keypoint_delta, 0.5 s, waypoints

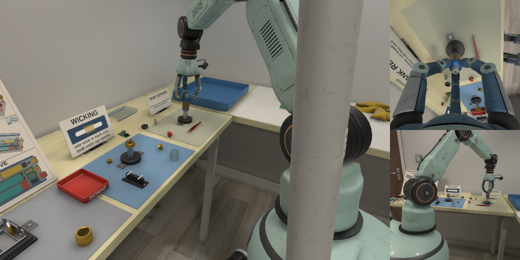R -15 303 913, -1 100 0, 21 0 -98, 22, tips 0 -18 146, 16 10 146, -16 11 146. Base. Camera 407, 3 44 90, 100 -6 0

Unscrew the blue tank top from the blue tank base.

R501500500511500514487500485t500492500i506503500m494503500 B500500500
